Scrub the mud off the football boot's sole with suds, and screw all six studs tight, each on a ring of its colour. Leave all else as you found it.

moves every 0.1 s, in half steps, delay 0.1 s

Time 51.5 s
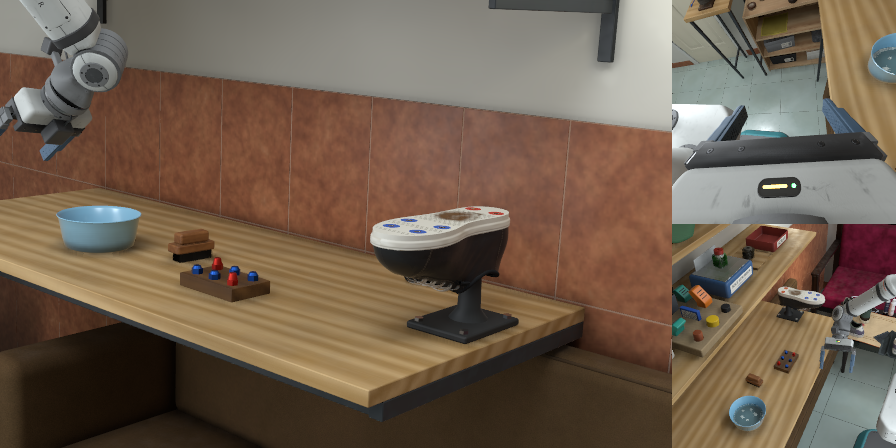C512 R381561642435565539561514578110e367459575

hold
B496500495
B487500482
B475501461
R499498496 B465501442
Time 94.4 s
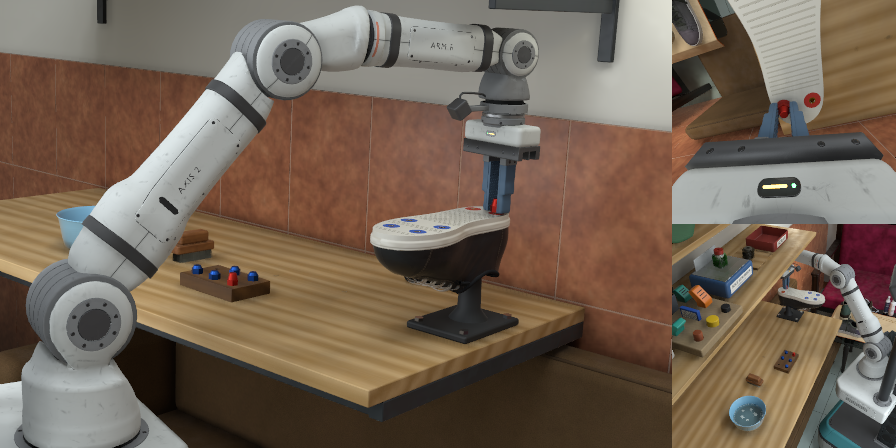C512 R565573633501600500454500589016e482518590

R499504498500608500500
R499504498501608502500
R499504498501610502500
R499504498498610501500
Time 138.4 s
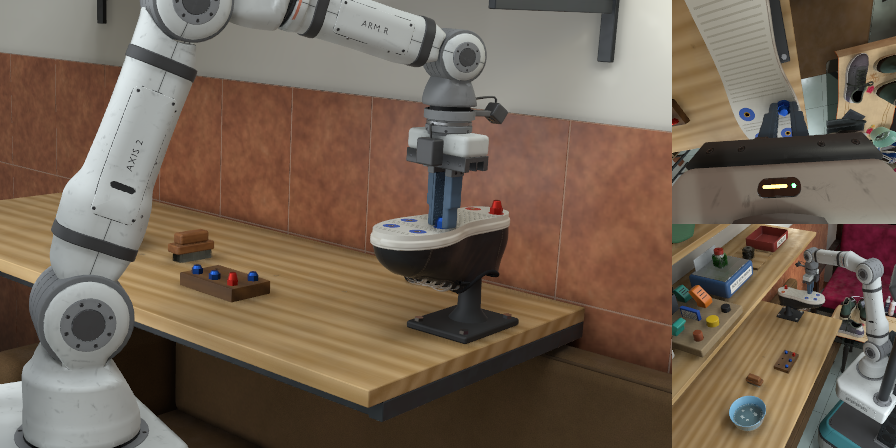C512 R541574604500600500560500420016e456500571

hold
hold
R500500500500484500510
R500500500500462500500
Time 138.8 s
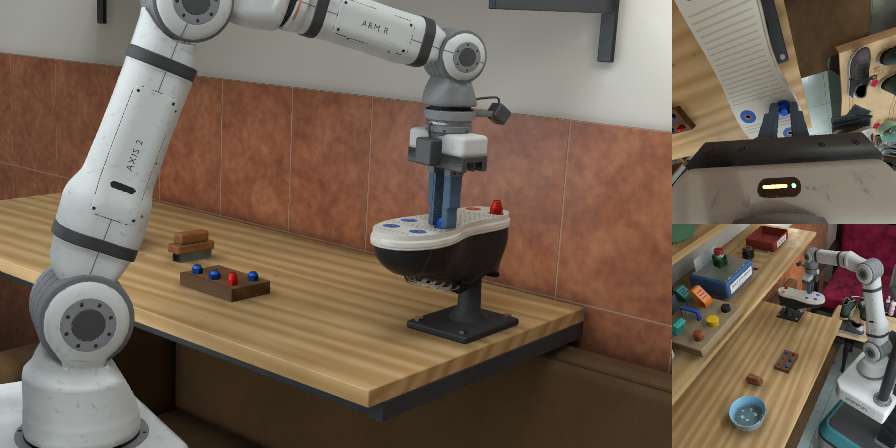C512 R541574604500600500562500422016e456500571

R500500500500430500500
R500500500500402500500
R500500500500388500500
R500500500502386499500
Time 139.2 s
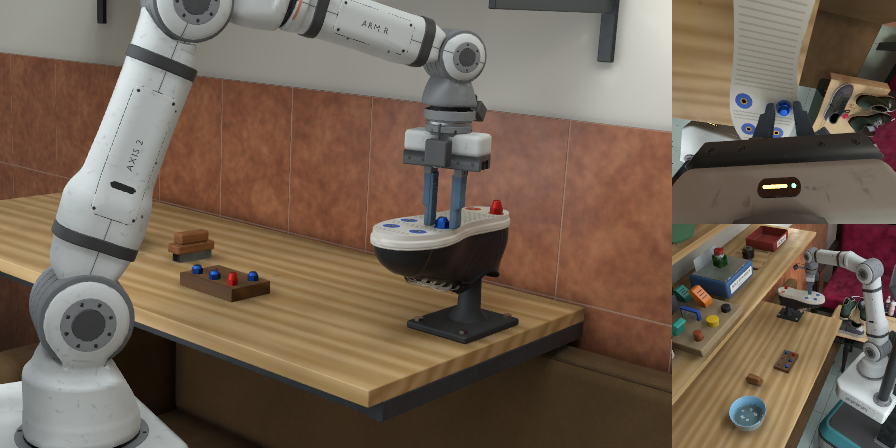C512 R541574604500600499597500474026e456500571

R500498500503386501500
R500498500500386500500
R500500500500384500500
R500500500500384500500
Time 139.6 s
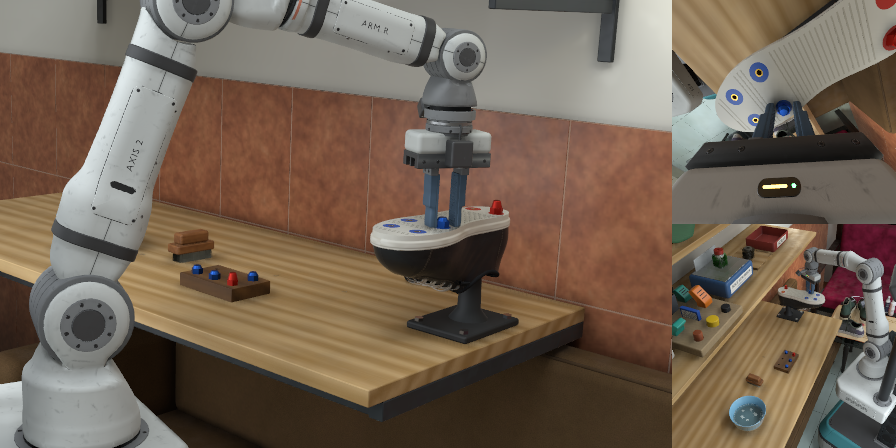C512 R541574604500600500584500554026e456500571

R499500498500386500500
R500500500500386500500
R500500500500386500500
R500500500500386500500
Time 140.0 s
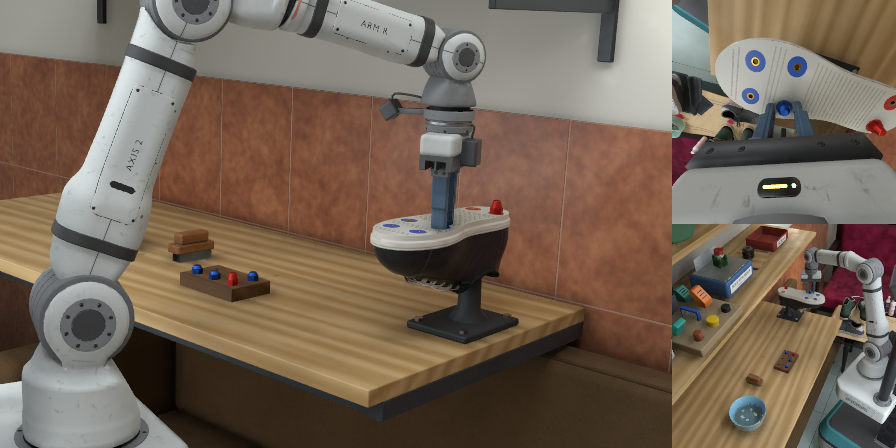C512 R541574604500600500516500599026e456500571

R500500500500386500500
R500498500500386500500
R500500500500386500500
R500500500500384500500
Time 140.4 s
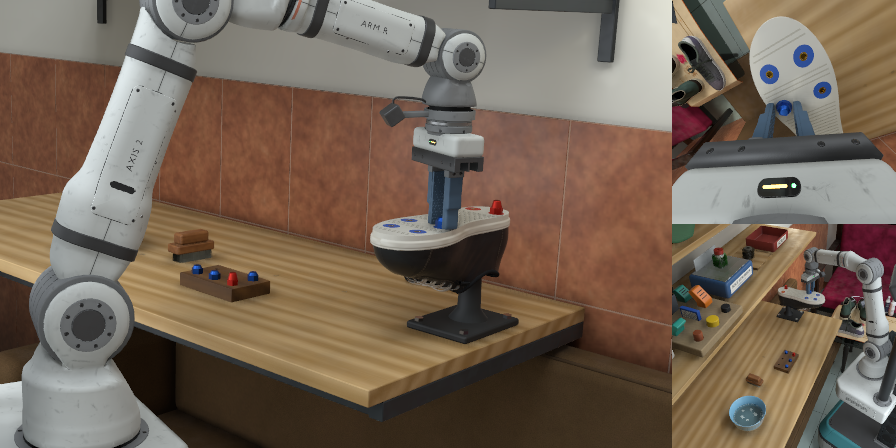C512 R541574604500600500438500578026e456500571

R500500500500384500500
R500500500500386500500
R500500500500386500500
R500498500500386500500
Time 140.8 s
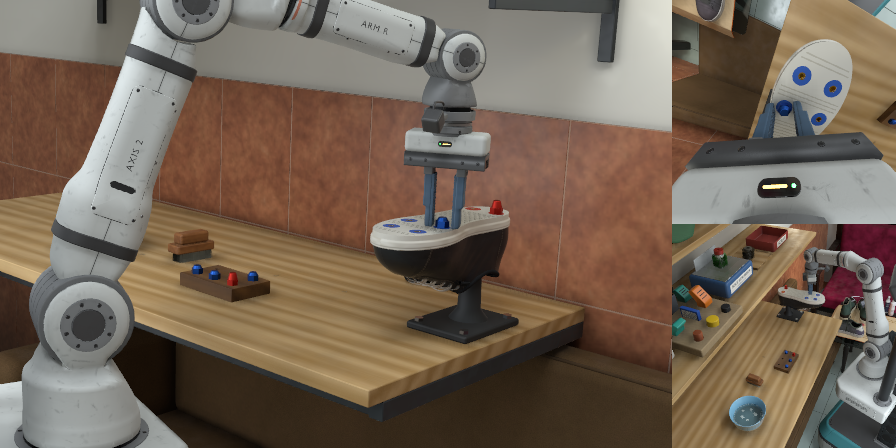C512 R541574604500600500400500506026e456500571

R500498500500386500500
R498500501500386500500
R497500499500386500500
R499500498500392500474
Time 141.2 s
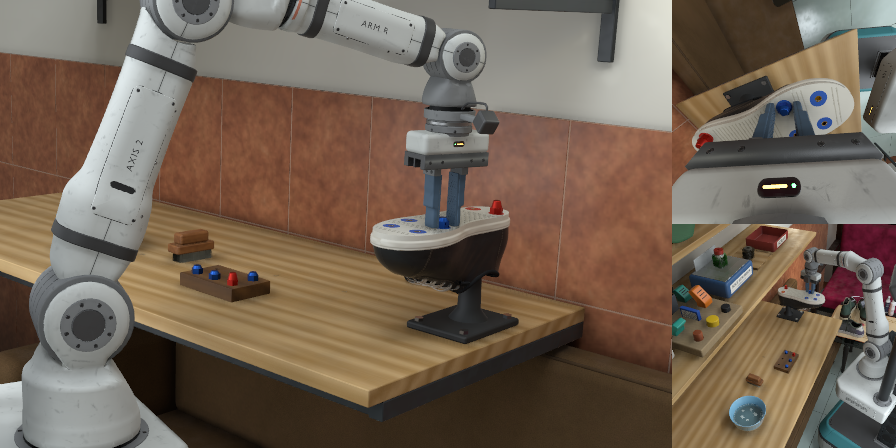C512 R541574604500600500428500431026e456500571

R500500500500422500500
R500500500500464500500
R500500500500526500500
R500500500500580500500
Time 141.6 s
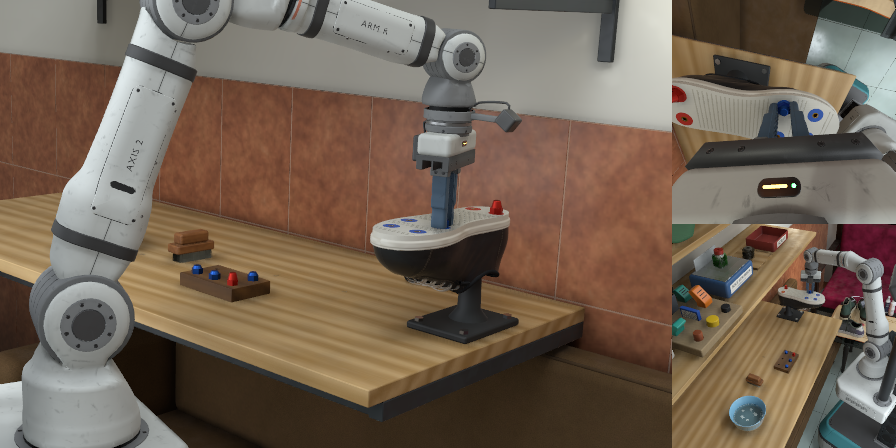C512 R541574604500600500449500414016e456500571

R500500500500606500500
R500500500500608500500
R500500500500608500500
R500500500500608500500
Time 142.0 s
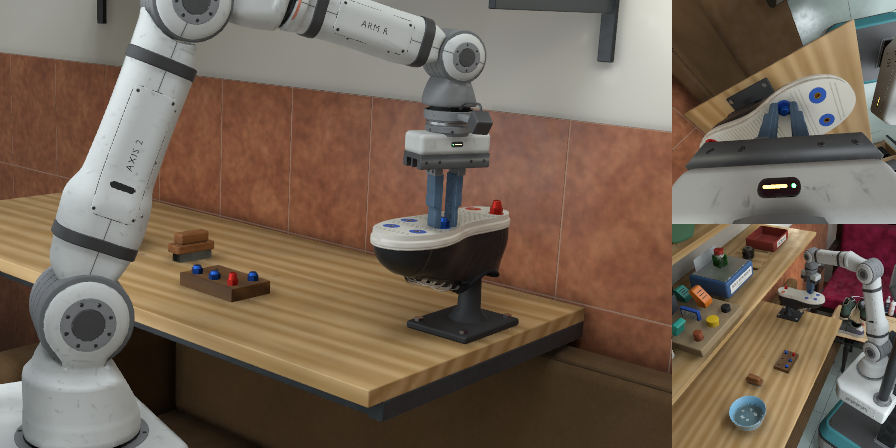C512 R541574604500600500403500474016e456500571

R500500500500610500500
R500500500500610500500
R500500500500608500500
R500500500500608500500
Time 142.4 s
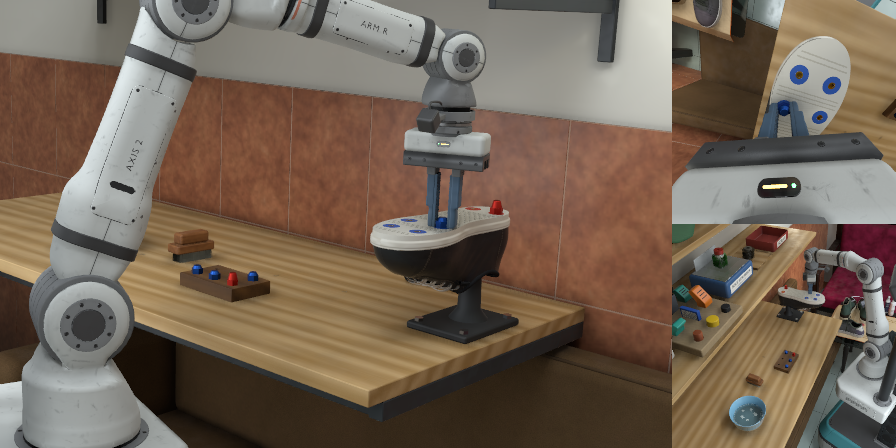C512 R541574604500600500414500551016e455500571

R500500500500608500500
R500500500500608500500
R500500500500608500500
R500500500500610500500
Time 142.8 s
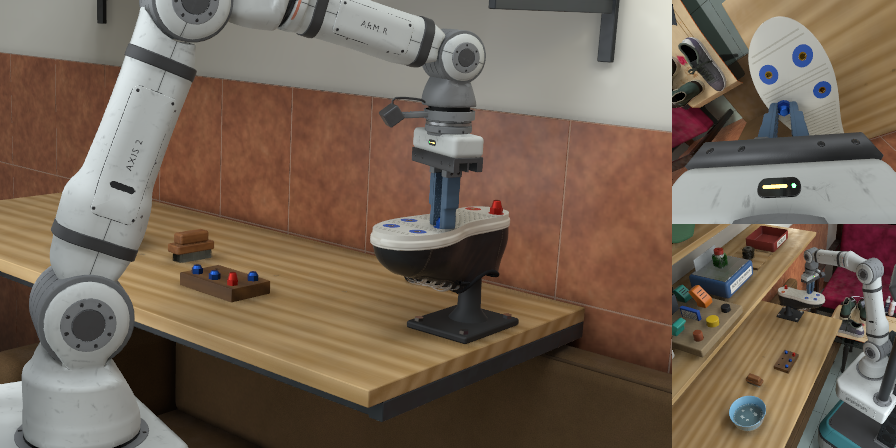C512 R541574604500600500475500597016e455500571

R500500500500610500500
R500500500500608500500
R500500500500608500500
R500500500500606500500
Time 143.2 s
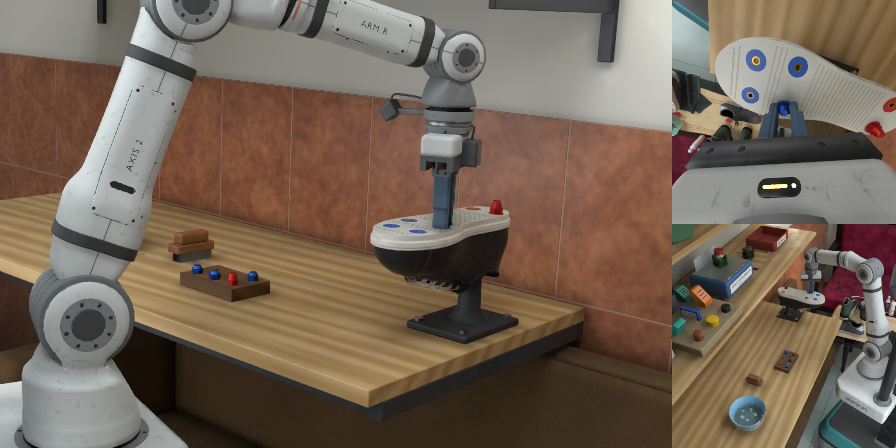C512 R541574604500600500552500585016e456500571

R500500500500590500500
R500500500500574500500
R500500500500564500500
R500500500500556500500
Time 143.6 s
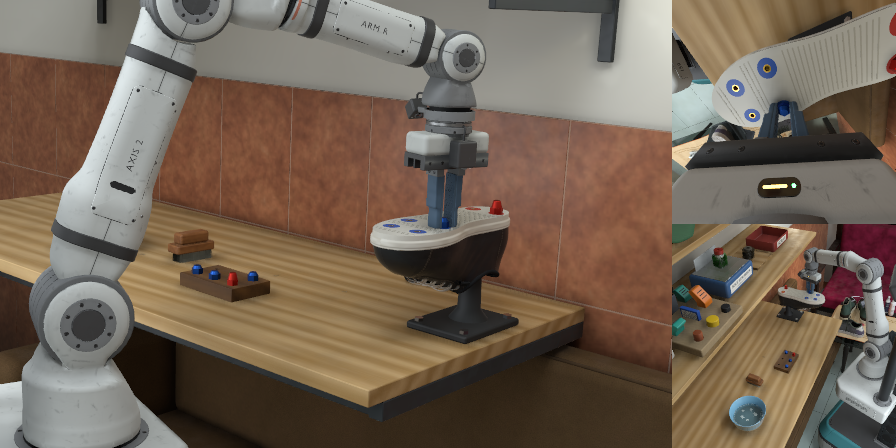C512 R541574604500600500590500543016e456500571

R500500500500536500500
hold
hold
hold
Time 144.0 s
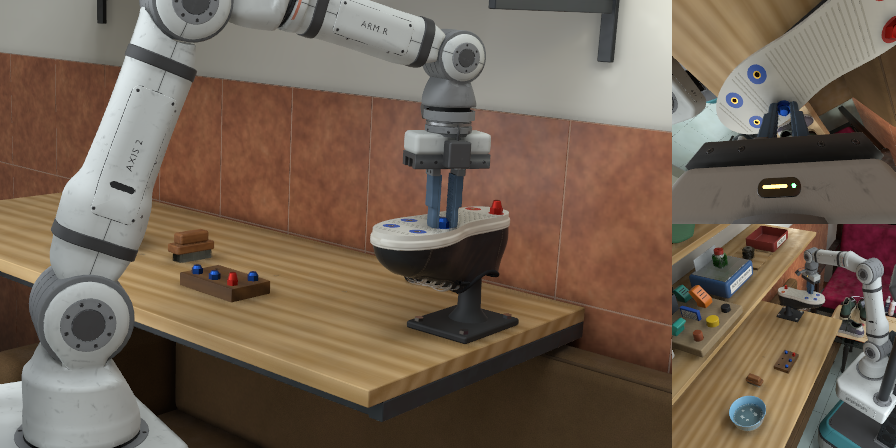C512 R541574604500600500596500530017e456500571

R500500500500502500512
R498496501500498500500
R496480506503488495500
R489464512504480488500
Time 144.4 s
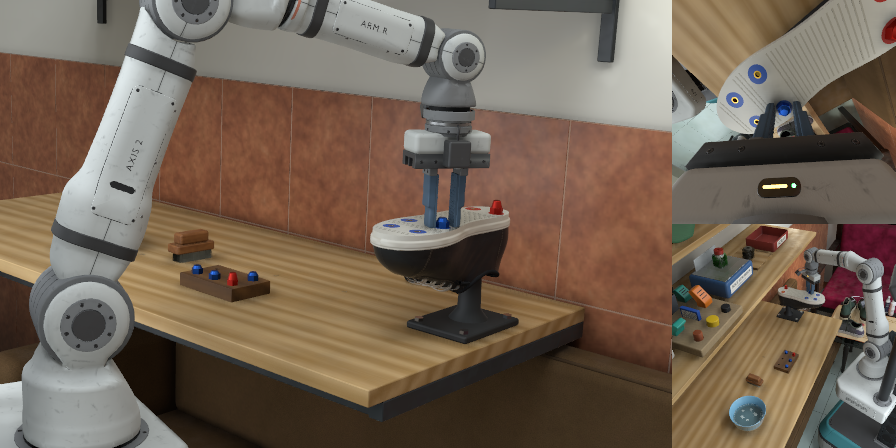C512 R541573604501600501594499533029e454500571

R472470524508476479500
R458488537512476473500
R449496544513478470500
R449496544513478470500
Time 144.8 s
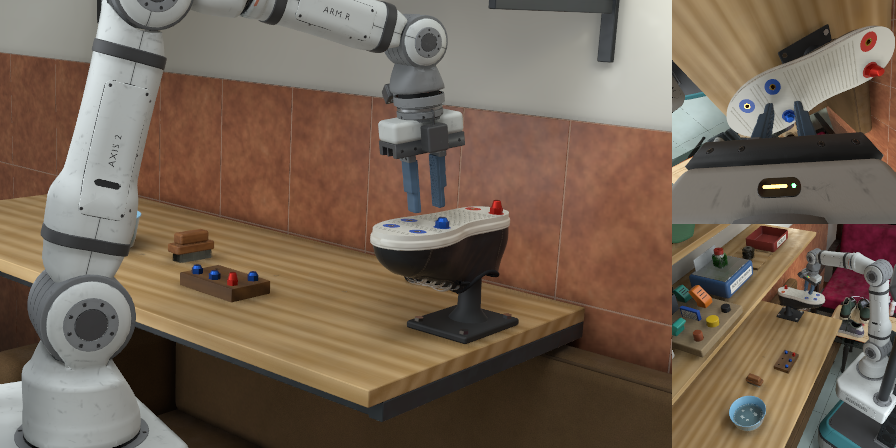C512 R533569612519598509585479548029e440496566

R451498544515478470500
R449498544515478470500
R449500544516478472500
R450504546515476474500
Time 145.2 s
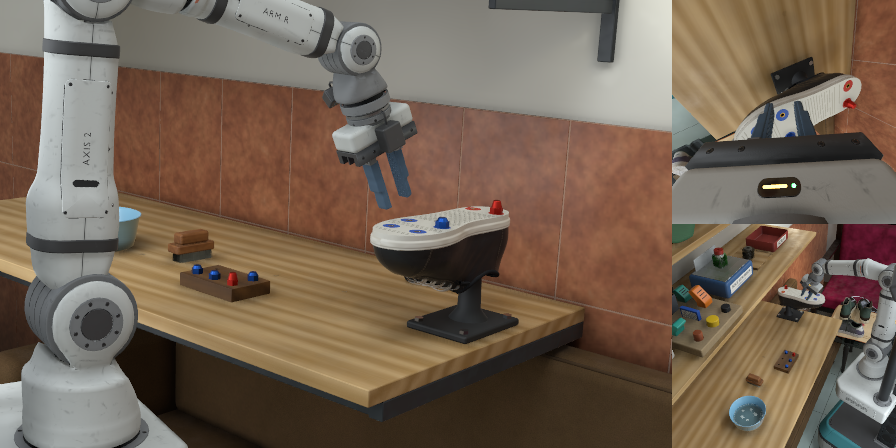C512 R523569621537590523570456557029e425495558

R449506544511472475500
R447508545508470479500
R445512544503466482500
R444518542496464487500
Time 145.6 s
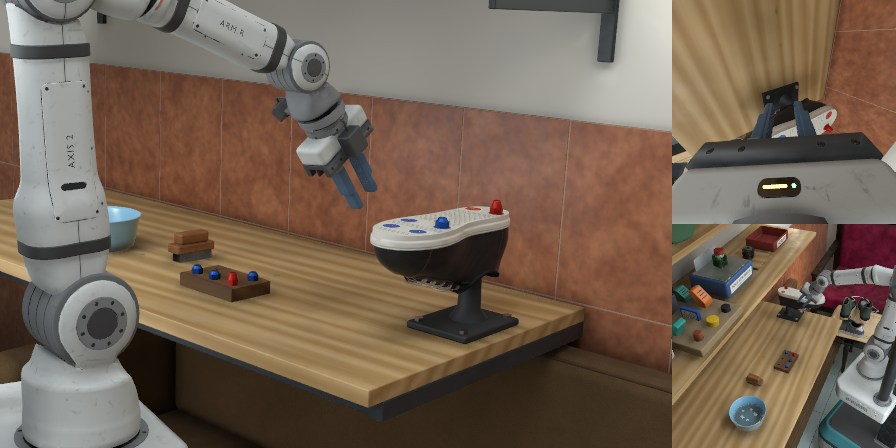C512 R512570631545581537548443567029e418495552

R444520542492464490500
R446520541491464491500
R446522539491464491500
R444520540492462490500
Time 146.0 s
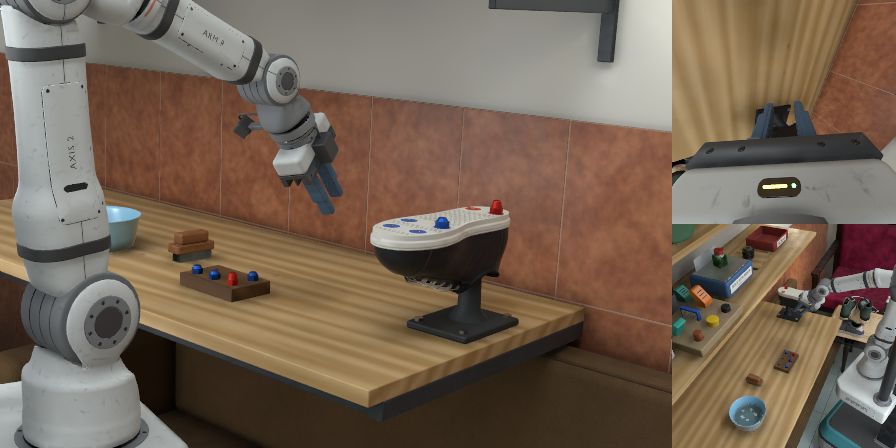C512 R501575640541581543523446581029e418496550

R444522540493462492500
R444520540493464492500
R444522540492464490500
R444522540492464490500
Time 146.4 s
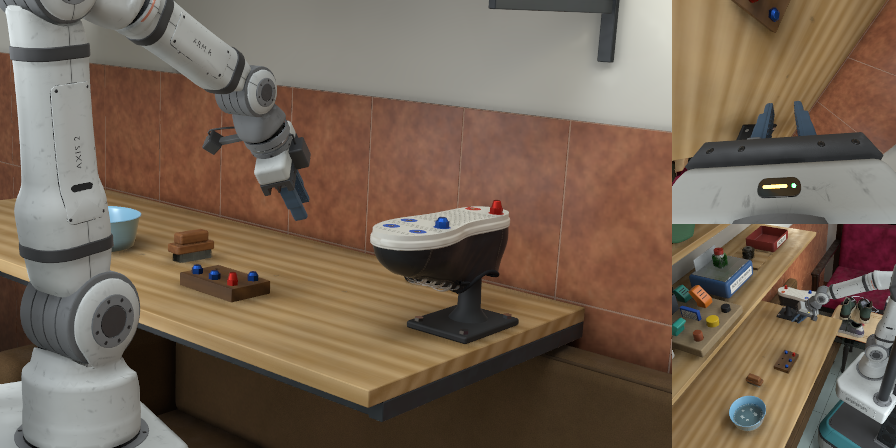C512 R489579648534581548497450586029e420495550

R444522540492464490500
R444522540492464490500
R443520538491462491500
R443522538487464494500
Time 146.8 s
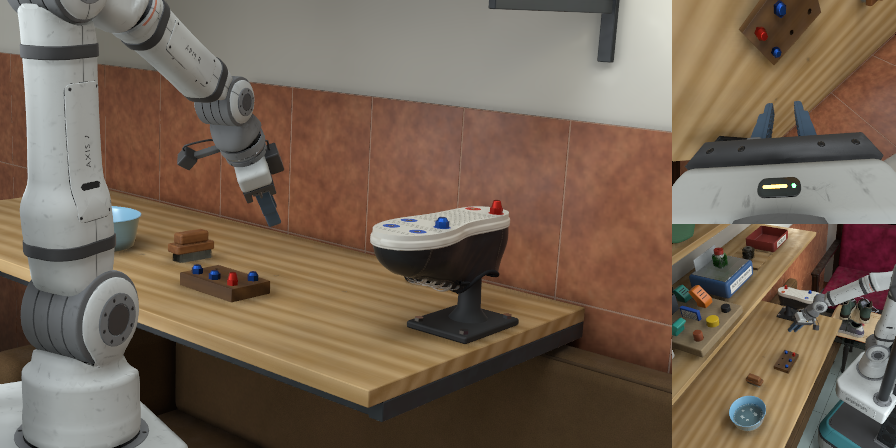C512 R477584657527582551470457585029e423495553

R442524536481468500500
R442524534476472504500
R444524533473474507500
R443526532469476508500
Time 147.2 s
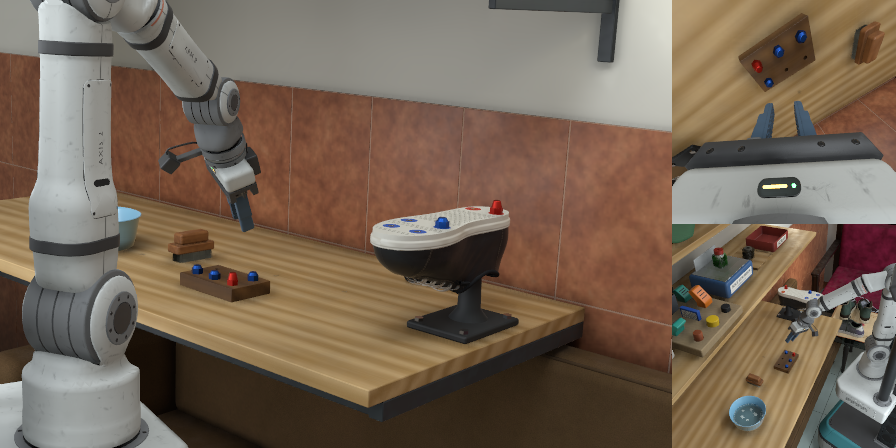C512 R465589664516590542452470583029e427495562

R443526532467478509500
R442526530467478509500
R448532528468478506500
R455540523468478506500
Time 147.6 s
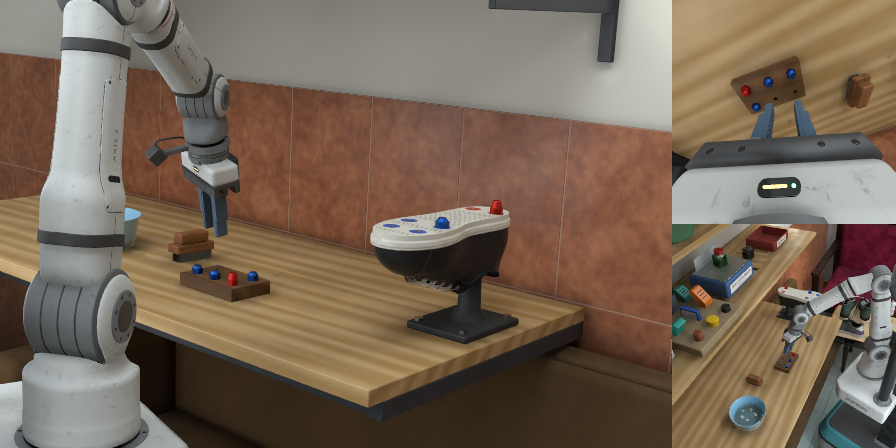C512 R453595671505598521440487579029e430497578

R466548513468478506500
R480550504470476506500
R492540501480474503500
R498524501492474501500
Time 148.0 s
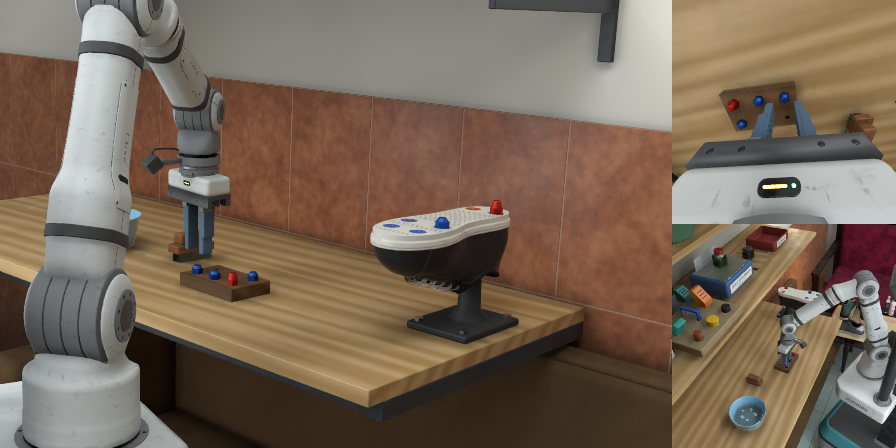C512 R449605673500600501428500569029e432501593

R499510498500482500500
R499504498500492500500
hold
hold
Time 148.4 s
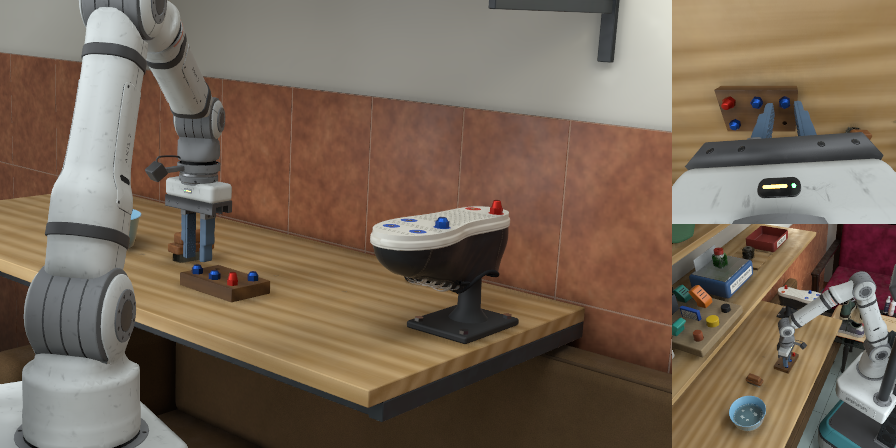C512 R448606673500600500422500563029e432501594

hold
R500516500
R500532500
R500530500
